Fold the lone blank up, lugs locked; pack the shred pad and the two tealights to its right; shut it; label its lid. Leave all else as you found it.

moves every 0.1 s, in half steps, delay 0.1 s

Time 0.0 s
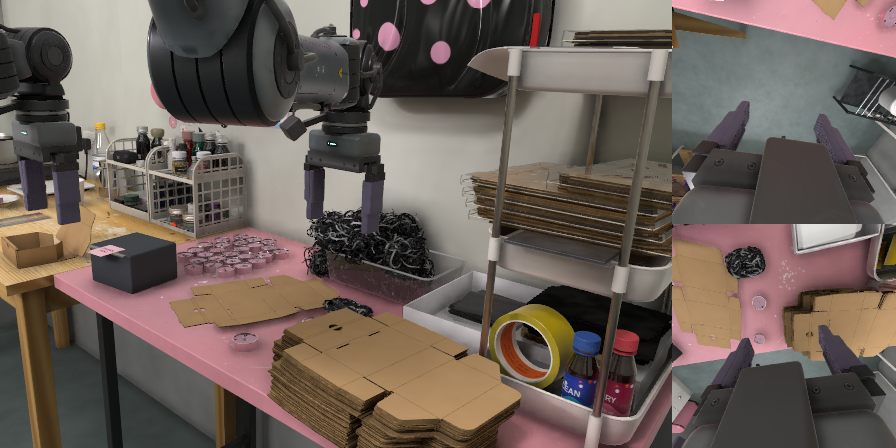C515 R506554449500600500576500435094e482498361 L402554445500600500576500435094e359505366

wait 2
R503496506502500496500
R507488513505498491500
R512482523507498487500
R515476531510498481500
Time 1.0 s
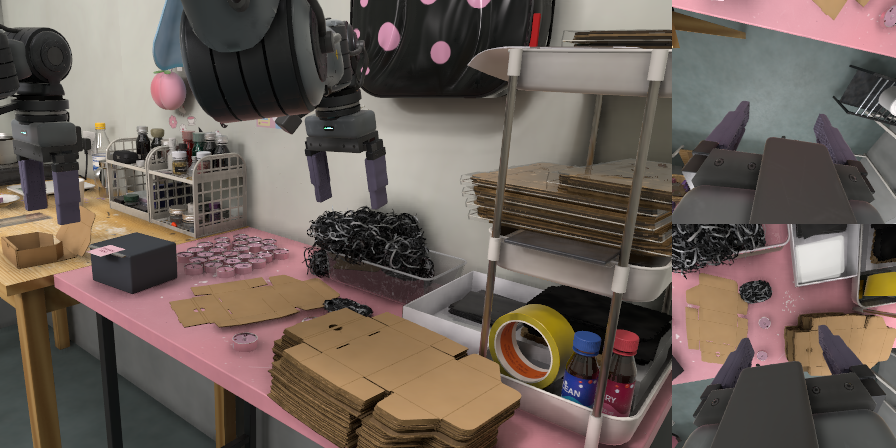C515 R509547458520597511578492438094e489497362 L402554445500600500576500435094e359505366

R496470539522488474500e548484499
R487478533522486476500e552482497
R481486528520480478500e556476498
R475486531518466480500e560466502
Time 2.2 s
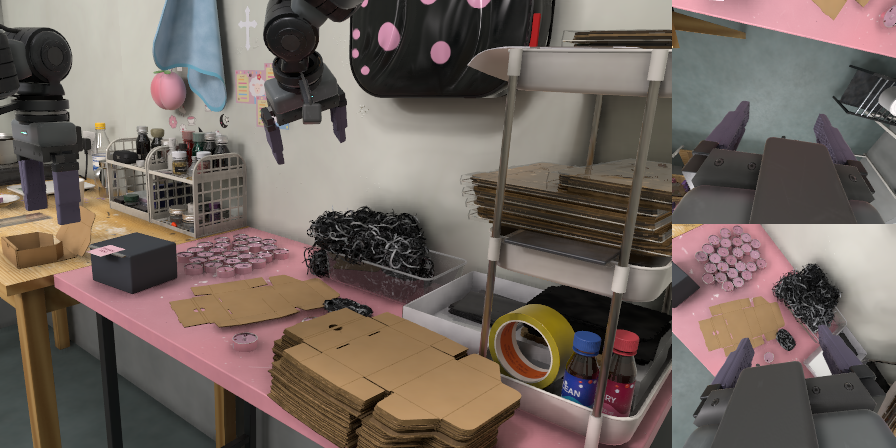C515 R492531474506581558587468537094e526465368 L402554445500600500576500435094e359505366

R535502410463448492500e538414502
R553496404461462494500e534416497
R571486407461476494500e527422493
R580476416463488494500e521428492
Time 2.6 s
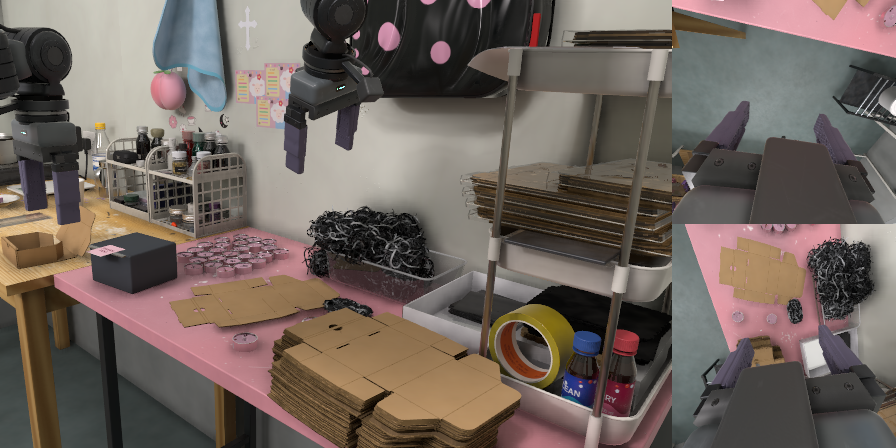C515 R499531455493594534564478574094e535446368 L402554445500600500576500435094e359505366

R579470424469498493500e518434494
R572466435473504493500e513444491
R561468446477506494500e509456493
R550472459483508496500e507462491 Le500498500
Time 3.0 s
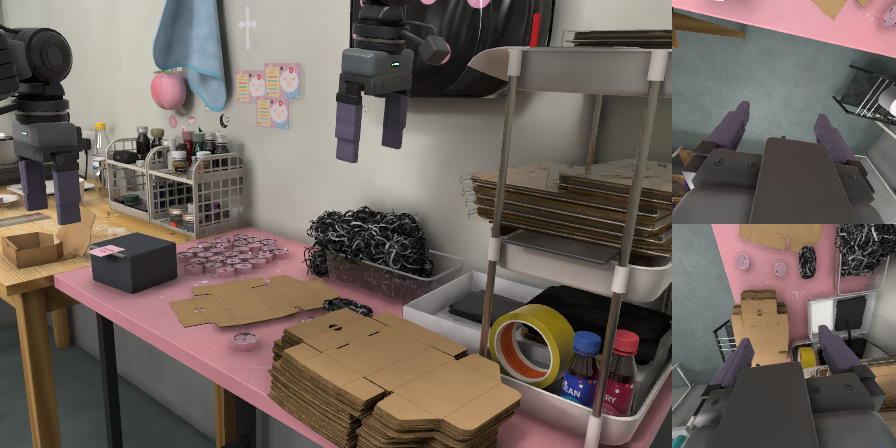C515 R518525436498600508561495579094e540430365 L402553445500600500576500435094e359505366

R535478468488506497500e508472495
R522482482492504499500e504480498
R509494491
R502498498
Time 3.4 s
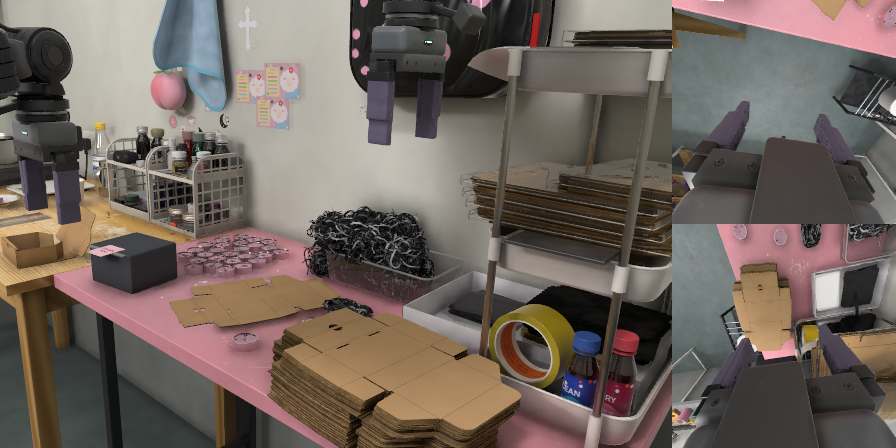C515 R525521430500600500565500576094e541426364 L402554445500600500576500435094e359505366

hold
hold
L502500500
L508500503502502500500
L521498508504504498500
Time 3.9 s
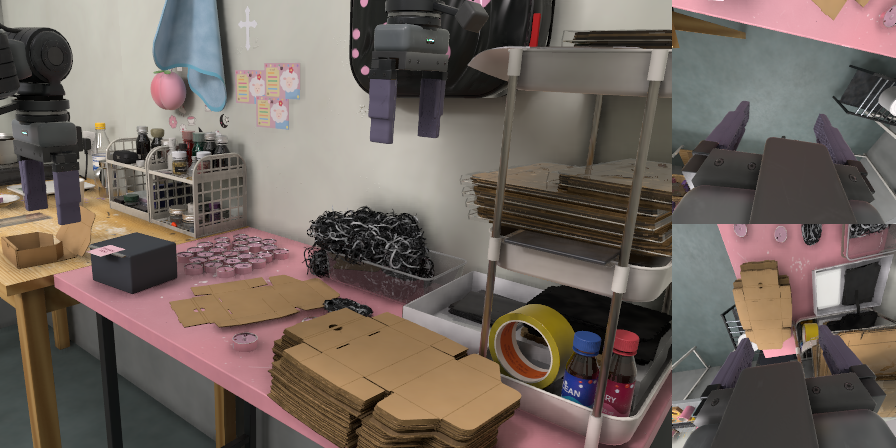C515 R525521430500600500565500576094e541426364 L403554445500600501576500435094e359505366

L536494515506506495500
L550492519507508493500
L564490522509510491500
L579486524511512489500e525514530
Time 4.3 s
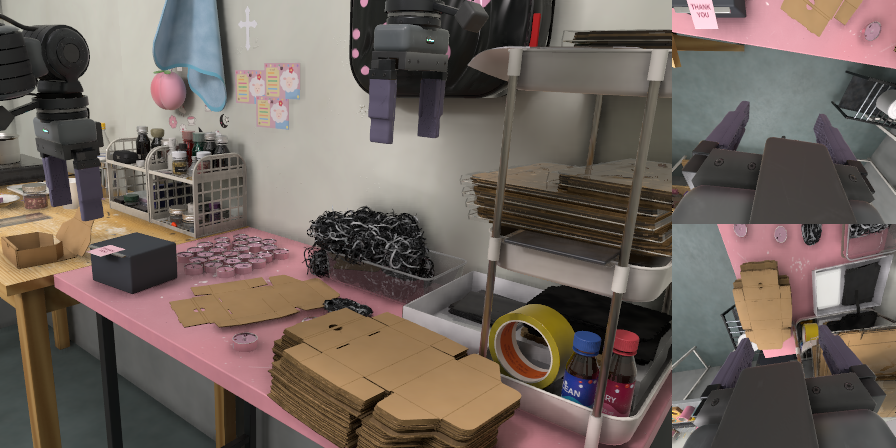C515 R525521430500600500565500576094e541426364 L414552449505600506572500431094e360507371

L593480527515516486500e530514535
L607474528517518484500
L617468527516520482500
L627460522518522482500
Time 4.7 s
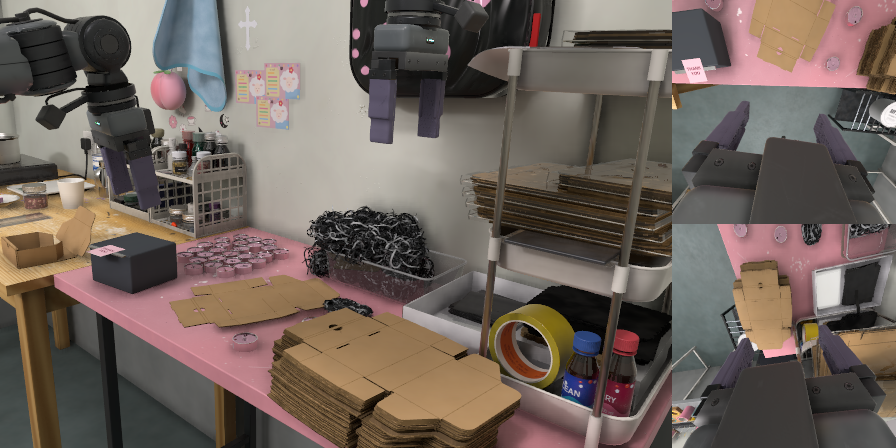C515 R525521430500600500565500576094e541426364 L433547454515598515564502423094e365509378

L636452513520524480500
L639446506522528480500
L642442498522530480500
L641440486522532480500
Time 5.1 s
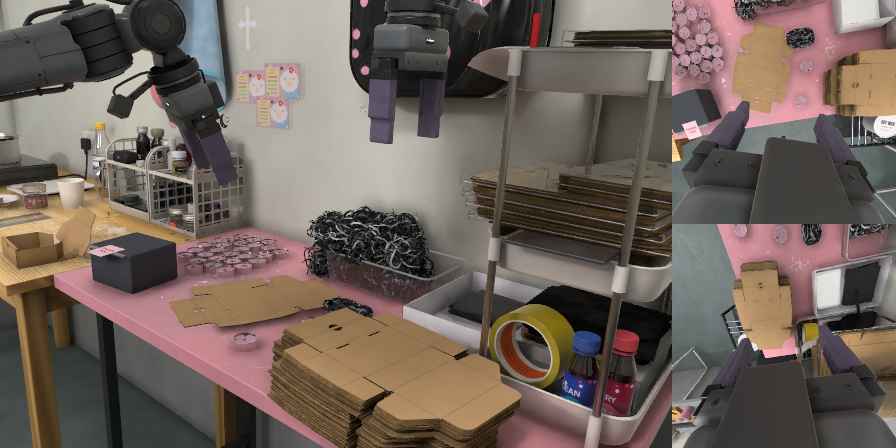C515 R525521430500600500565500576094e541426364 L463537457533591525548507413094e372512393

L640440474524534480500e546494578
L631442463522536480500e543488586
L618448454520538482500e544482584
L607458445519538486500e544476582
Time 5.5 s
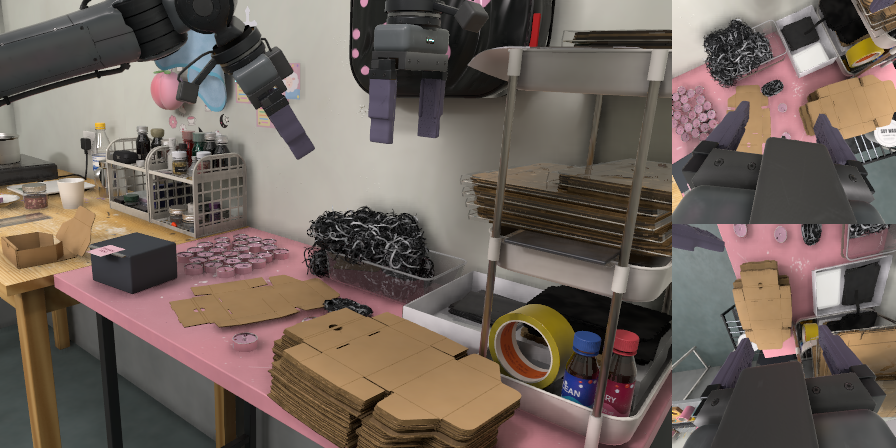C515 R525521430500600500565500576094e541426364 L495523449554579529523519405094e384509416

L591472443519538492500e542470582
L573486447520540496500e540462584
L556504452518538500500e538454585
L537518464515536507500e536446583
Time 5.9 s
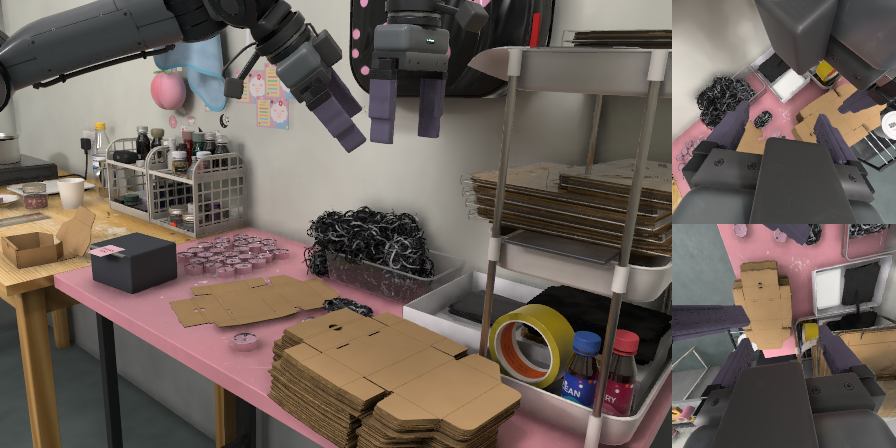C515 R525521430500600500565500576094e541426364 L512520438564574523496533406094e392501435

L522526474513534511500e536440579
L512530481513534513500e536436575
L506530483509532513500e537432567
L503526486506532516500e538426561
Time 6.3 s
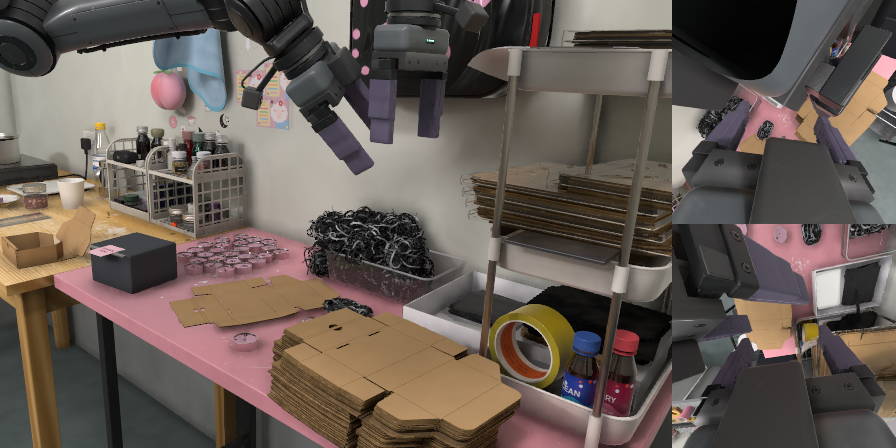C515 R525521430500600500565500576094e541426364 L515525434562577516473540412094e398491448

L497524490502530516500e537424553
L489522495500528518500e537422547
L484518498500528520500e536420541
L480512502498526520500e536420535
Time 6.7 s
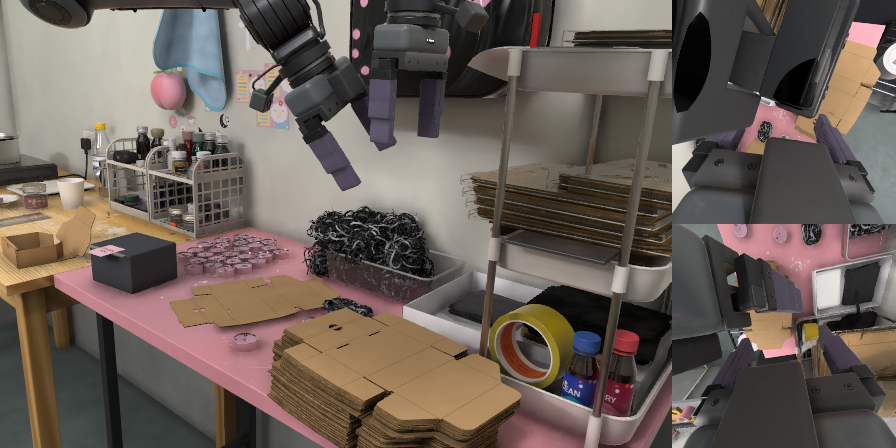C515 R525521430500600500565500576094e541426364 L513531432553585503447536423094e408470462

L475508511496520522500e533420529
L468506521498516524500e530420523
L465500530499512526500e526420520
L460498540499508526500e520424516
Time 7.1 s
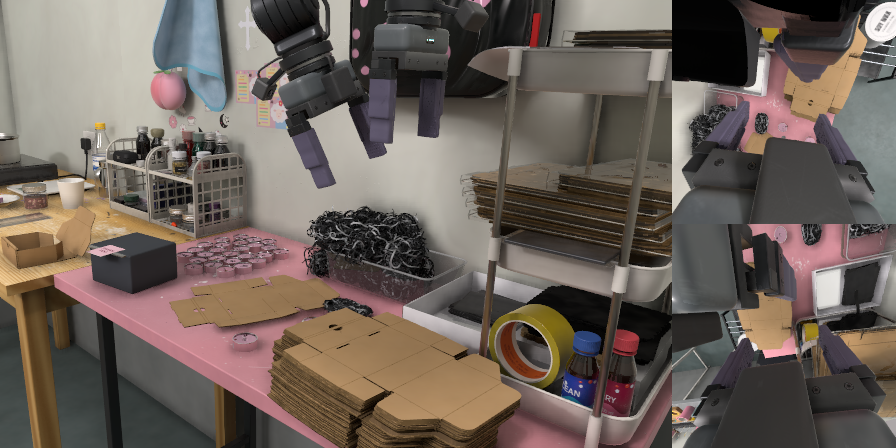C515 R525521430500600500565500576094e541426364 L507532436537593496433524430094e414453468

L457492548501504526500e515428513
L455488553500500524500e515432509
L457484552502498524500e513434505
L459480554502496522500e508438503
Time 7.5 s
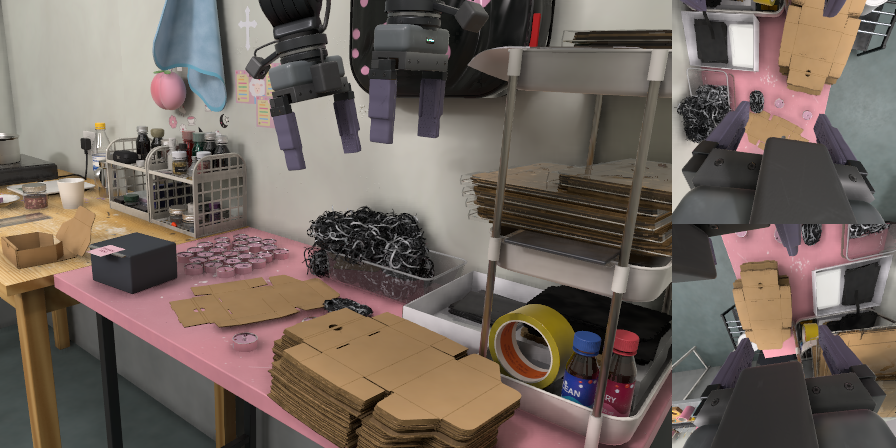C515 R525521430500600500565500576094e541426364 L498530446521598496429513431094e417441470

L463478552502494520500e508448501
R500500500 L465478548502492518500e506452499
L468476541501492514500
L473478537503492512500e500462502
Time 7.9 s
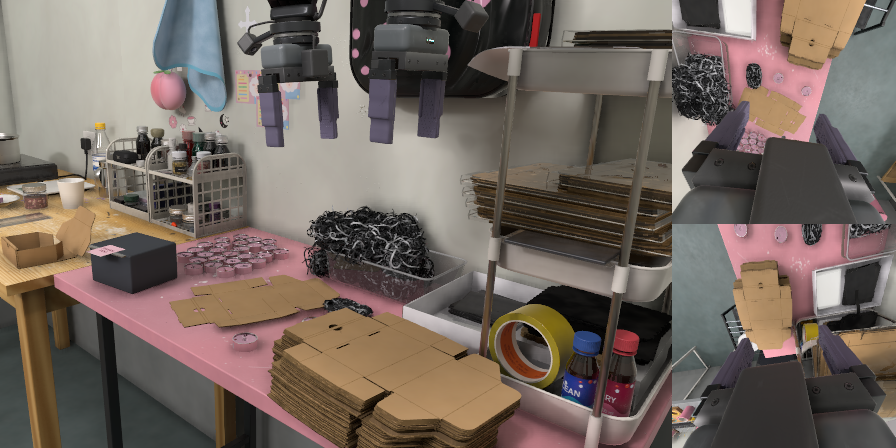C515 R525520430500600500565500576094e541425364 L489524458507600498432503427094e418427470

L477484530503492510500e502468498
L484482524501494508500e502472498
L488486517501496506500e502482498
L493492511e502486498
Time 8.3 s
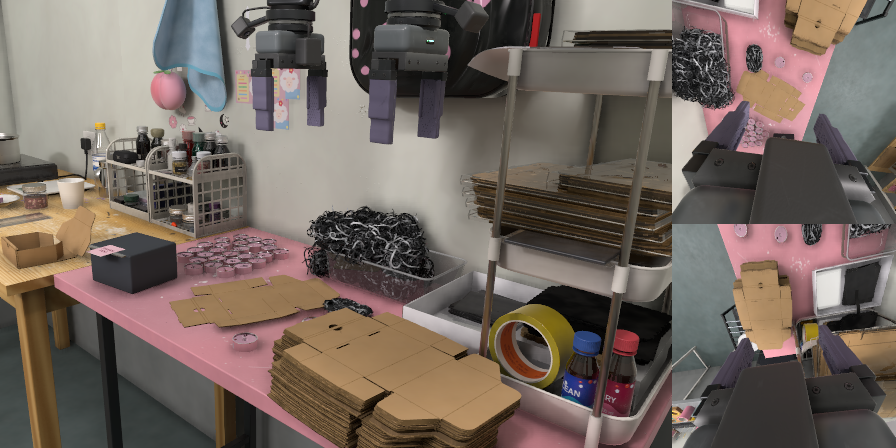C515 R525520430500600500565500576094e541426363 L485521463501600500435500424094e418422470

Le500496500
hold
hold
hold
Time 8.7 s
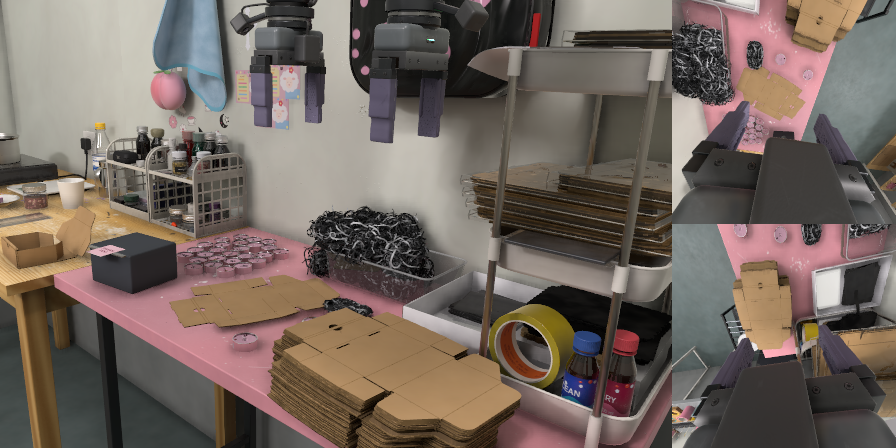C515 R525521430500600500565500576094e541426364 L485521464500600500435500424094e418421470

L500500500
B500505500
B501516500
B502529500
B503541500
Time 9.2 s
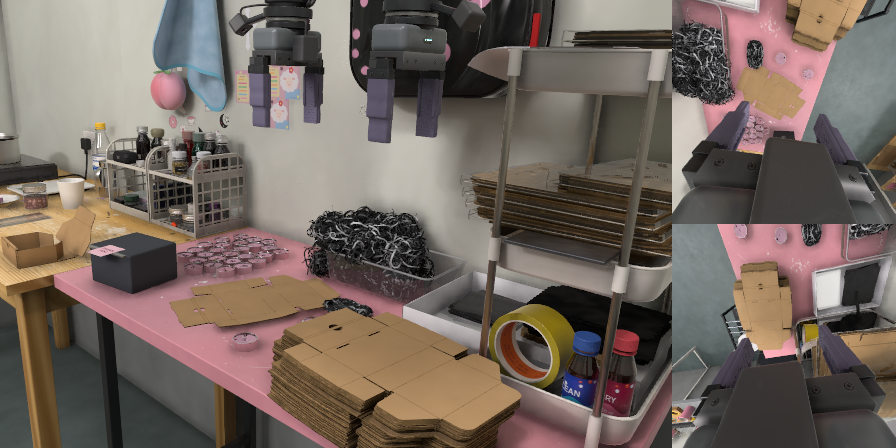C515 R522521433500600500565500576094e537426368 L482521467500600500435500424094e413421474

B503551501
B503558501
B503562500
B504562500
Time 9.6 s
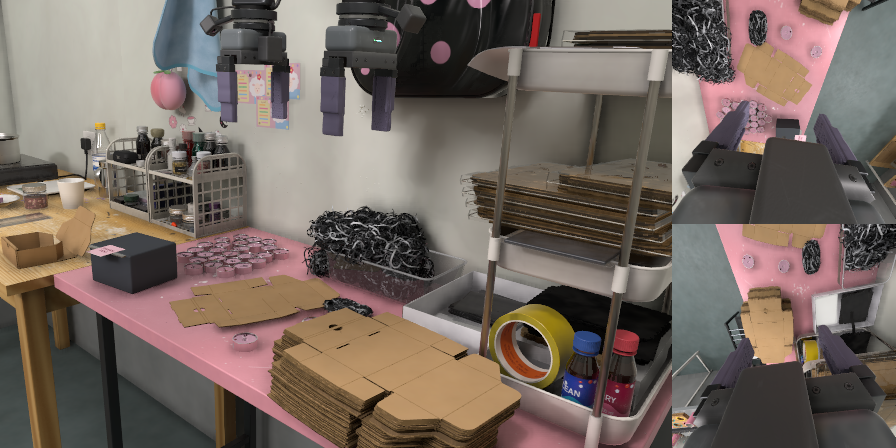C515 R507521447500600500564500576094e524426380 L467521481500600500435500424094e400421486

B504559500
B503553501
B502546500
B502536500
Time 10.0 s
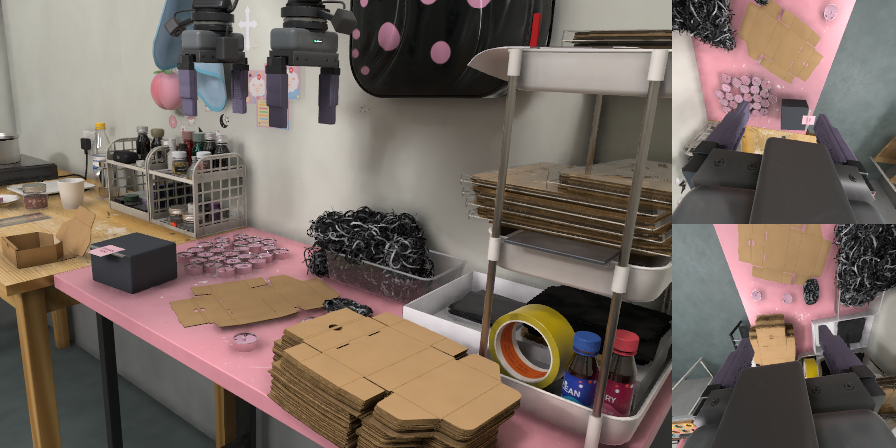C515 R486521467500600500564500577094e501426402 L446521501500600500435500424094e378421508

B502523500
B501510500
hold
hold
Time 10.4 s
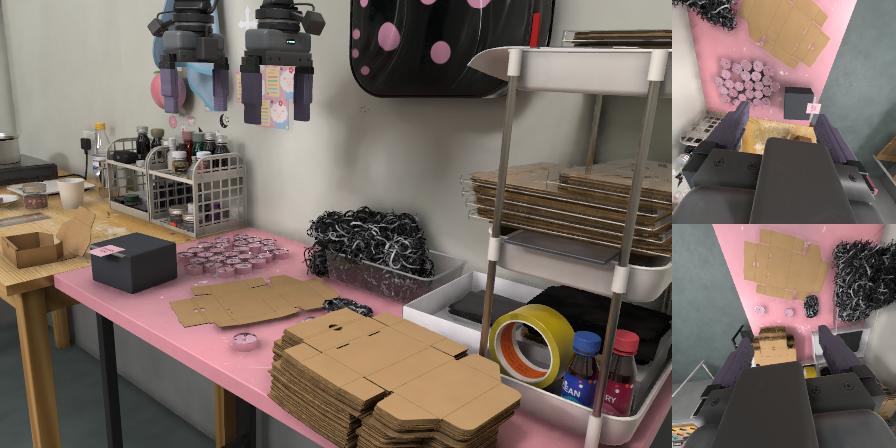C515 R480521473500600500564500576094e497426406 L440521507501600500435500424094e373421512

hold
hold
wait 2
R500502500 L500502500
R500508500e500508500 L500508500e500508500
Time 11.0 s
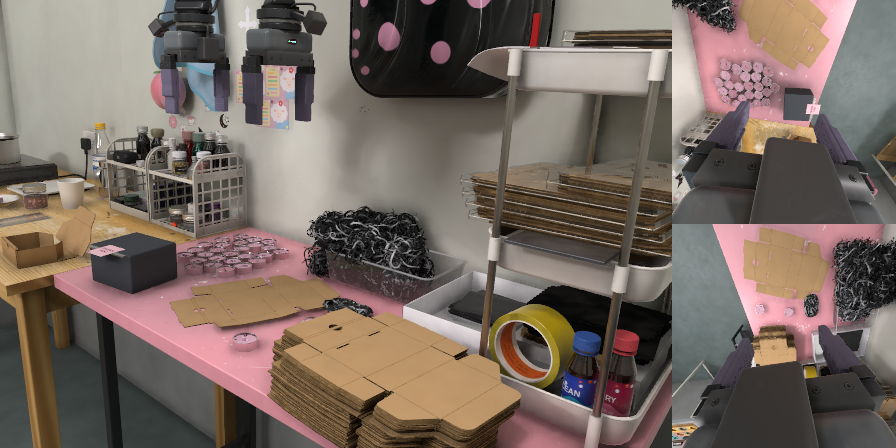C515 R480521472500600500564500576094e497426406 L440521506500600500435500424094e373421512

R500516500e500518500 L500518500e500518500
R500526500e500528500 L500526500e500528500
R500536500e500534500 L500534500e500534500
R500546500e500542500 L500544500e500542500
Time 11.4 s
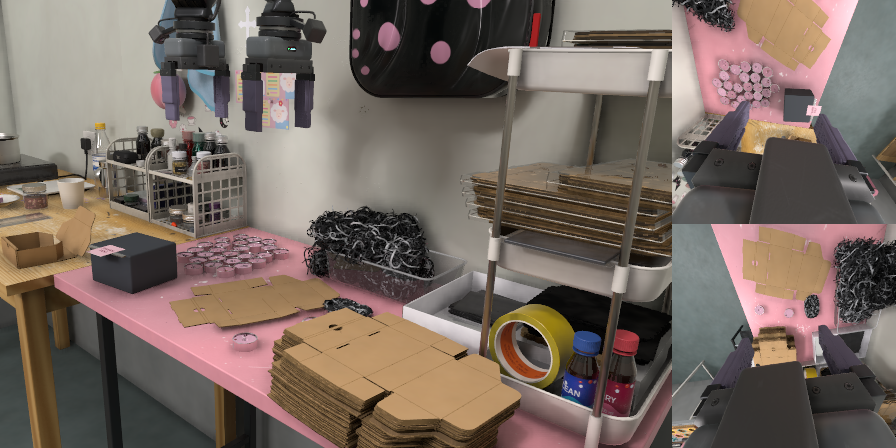C515 R480524473500600500564500576094e497429406 L440524506500600500435500424094e373424512

R500552500e500548500 L500552498e500548500
R500552500e500550500 L500554500e500550500
R498548500e500548500 L500550500e500548500
R498544500e500544500 L500544500e500544500
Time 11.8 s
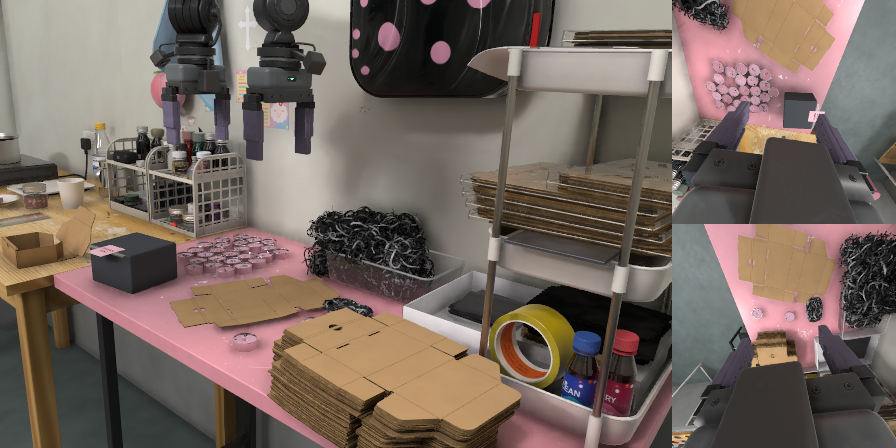C515 R480535472500600500564500576094e497439406 L440535506500600500435500424094e374435512

R500542500e500542500 L500540500e500542500
R502538500e500538500 L500538500e500538500
R500532500e500532500 L500534500e500534500
R500530500e500530500 L500530500e498530500
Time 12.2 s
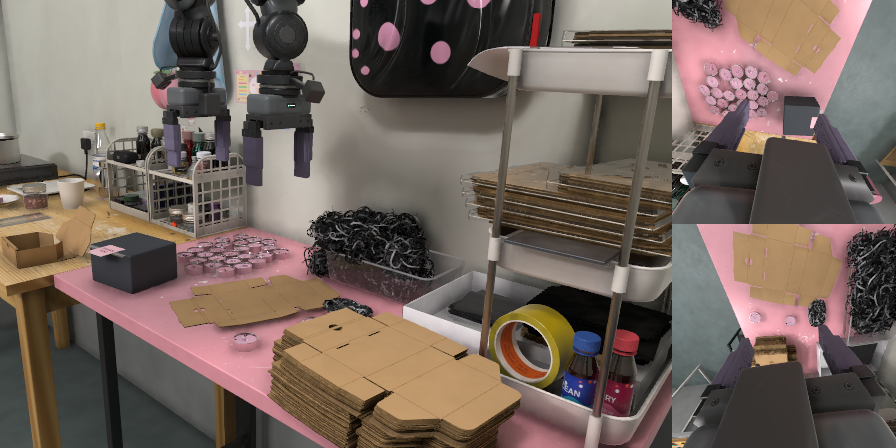C515 R480545472500600500564500576094e497449406 L440545506500600500435500424094e374444512

R500536500e500536500 L500534500e498534500
R500542500e500542500 L500542500e500542500
R500544500e500544500 L500544500e500544500
R500542500e500544500 L500542500e500544500
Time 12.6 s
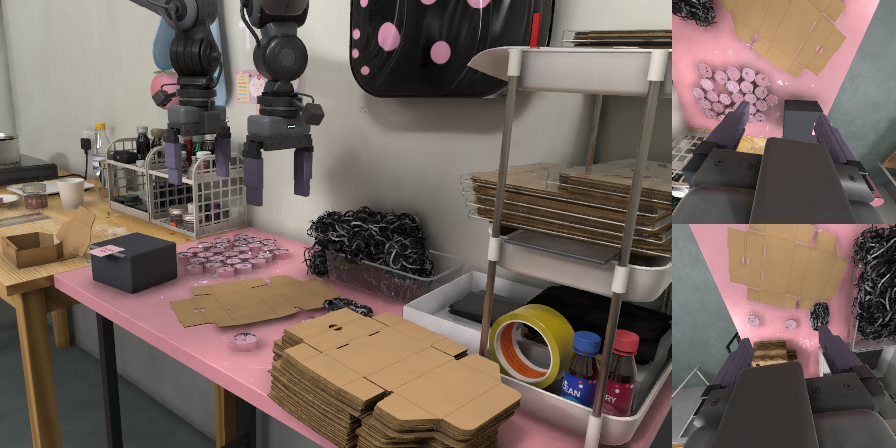C515 R480553472500600500564500576094e497457406 L440553506500600500435500424094e373452512

R500534500e500536500 L500536500e500536500
R500532500e500532500 L500532500e500532500
R500530500e500530500 L500530502e498530498
R500538500e500538500 L500538500e500538500
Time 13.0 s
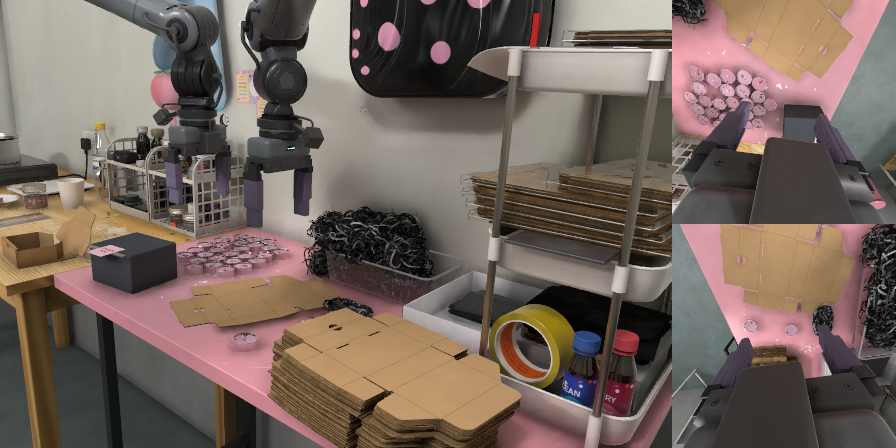C515 R480561473500600500564500576094e497465406 L440561506500600500435500424094e374460512

R500540500e500540500 L500540500e500540500
R500538500e500538500 L500538500e500538500
R500540500e500540500 L500540500e498540500
R500542500e500544500 L500542500e500542500
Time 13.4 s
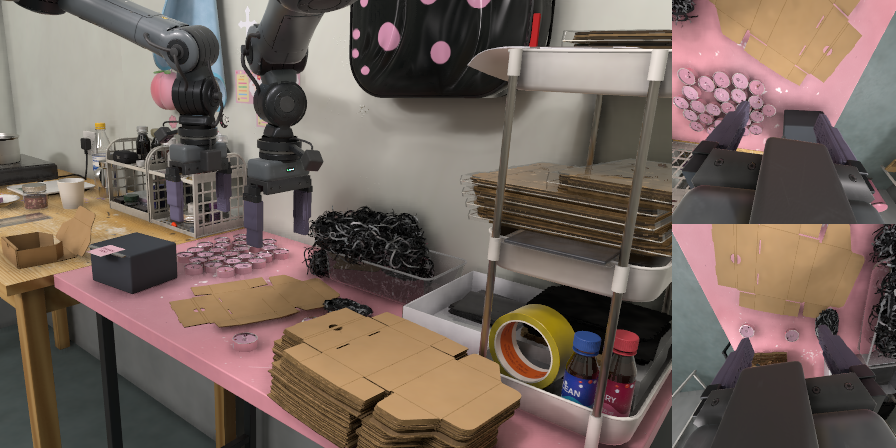C515 R480570473500600500564500576094e497476406 L440570506500600500435500424094e373471512

R500538500e500538500 L500536500e500538500
R500528500e500532498 L500528500e498532500
R500518500e502524498 L500518500e498520500
Le496510502
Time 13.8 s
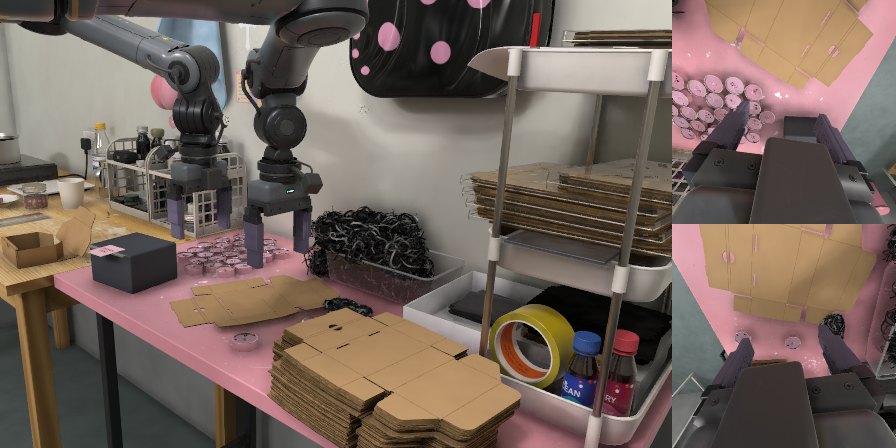C515 R480577472500600500564500576094e497482406 L440577506501600500435500424094e373477512

hold
hold
hold
hold
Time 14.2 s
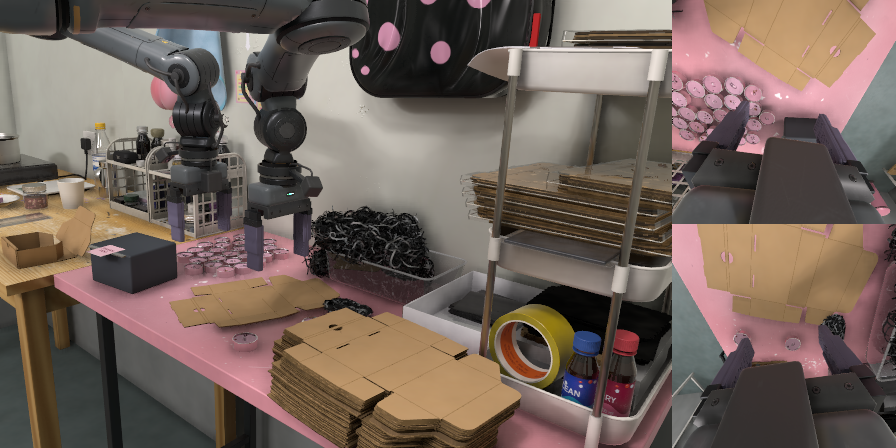C515 R480578473500600500564500576094e497483406 L440578506501600500435500424094e373478512

R484514506507512505500
R471526511513524511500
R465532511515530513500
R463532514515530513500
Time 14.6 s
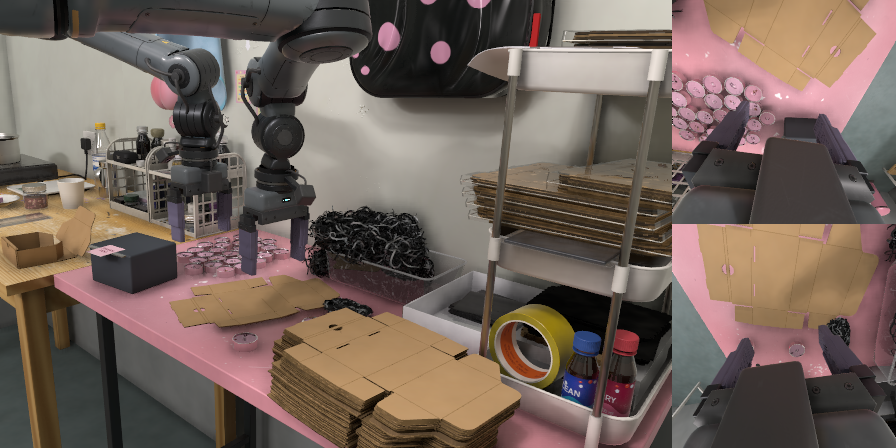C515 R477581474496600505571499570094e498486404 L440578506500600500435500424094e373478512

R465536513515528513500
R467540513515528511500
R475554508511520509500
R484564506507512505500
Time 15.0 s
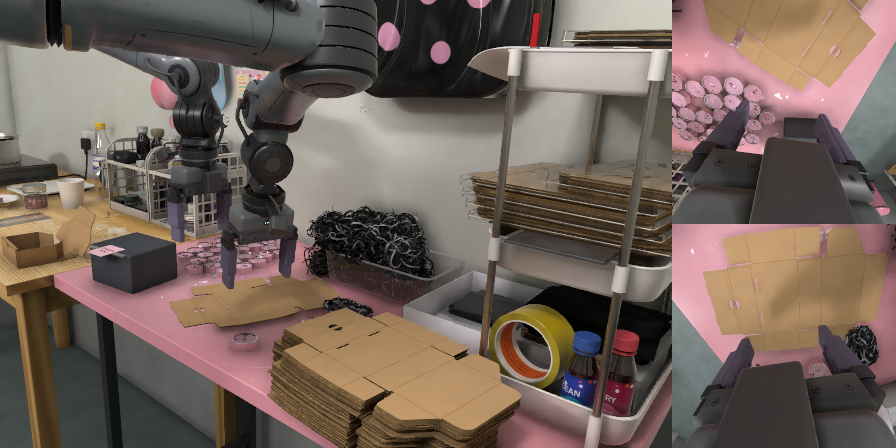C515 R470588476490598518585499553094e500495399 L440578506500600500435500424094e373478512

R496544502
hold
hold
R500500500
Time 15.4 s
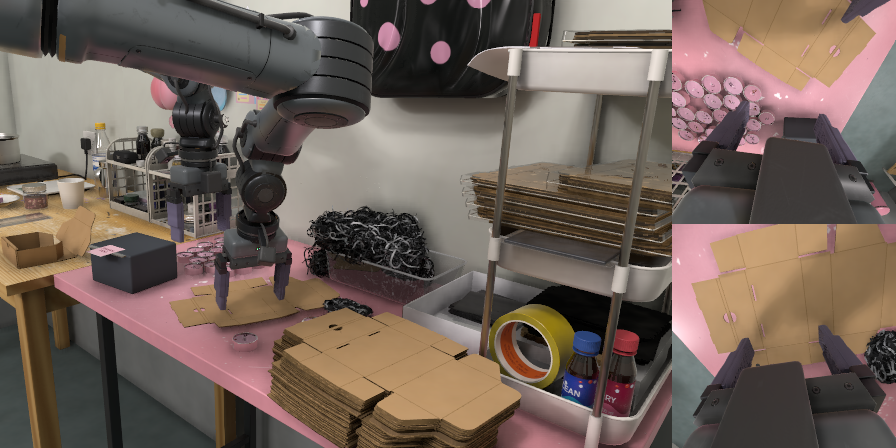C515 R468597477489597521588500548094e499501399 L440578506500600500435500424094e373478512

R498502500
R500512500
R502524500500502500500
R500530500e494510505
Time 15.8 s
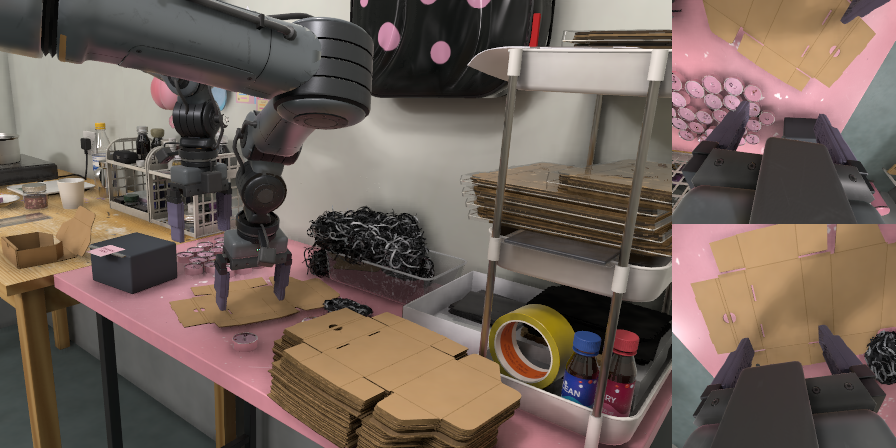C515 R468598477489597521588500548094e499502399 L440578506500600500435500424094e373478512

R498526500
R500514500
R498514498500498500500 L498502500500500500476
R483514486500490500500 L487504495
